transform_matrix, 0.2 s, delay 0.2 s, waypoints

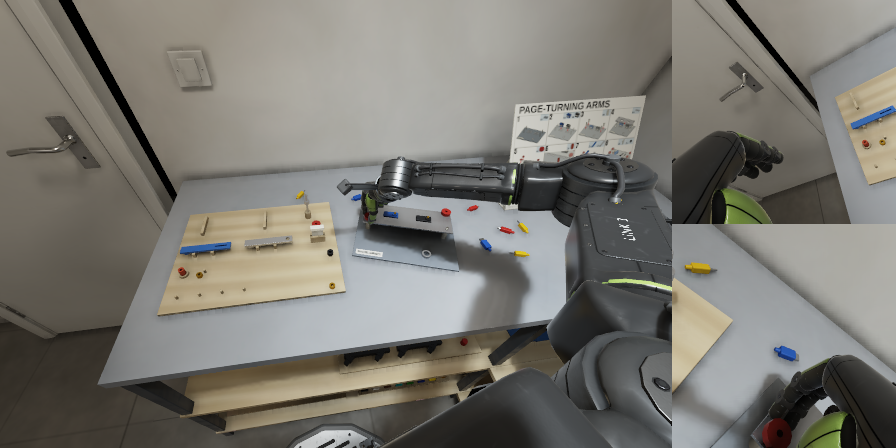R 552 -325 57, 0 1 -100, 96 -28 -1, 21, tips 15 29 124, 24 66 125, 7 64 126, -10 40 66, -21 39 60. L 378 273 375, 0 0 -100, -100 0 0, 96, tips 15 12 123, 21 -106 124, 4 -106 125, -13 -107 122, -28 -104 102. Base. Head -23 46. Camera 96 -32 571, 64 -27 -72, -39 -92 0
right matrix: 0.284 0.959 -0.004 0.552 0.959 -0.284 0.009 -0.325 0.007 -0.007 -1.000 0.057; gripper: 0.021; thumb: 0.015 0.029 0.124; index: 0.024 0.066 0.125; middle: 0.007 0.064 0.126; ring: -0.010 0.040 0.066; little: -0.021 0.039 0.060
left matrix: 0.002 -1.000 -0.001 0.378 -1.000 -0.002 -0.001 0.273 0.001 0.001 -1.000 0.375; gripper: 0.096; thumb: 0.015 0.012 0.123; index: 0.021 -0.106 0.124; middle: 0.004 -0.106 0.125; ring: -0.013 -0.107 0.122; little: -0.028 -0.104 0.102
base: 0.000 0.000 0.000
head: -0.400 0.798

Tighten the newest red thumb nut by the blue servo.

right matrix: 0.295 0.956 -0.007 0.552 0.956 -0.295 0.011 -0.325 0.008 -0.010 -1.000 0.057; gripper: 0.001; thumb: 0.018 0.057 0.113; index: 0.022 0.051 0.121; middle: 0.005 0.049 0.120; ring: -0.010 0.040 0.062; little: -0.020 0.039 0.057
left matrix: 0.002 -1.000 0.000 0.378 -1.000 -0.002 -0.001 0.273 0.001 0.000 -1.000 0.375
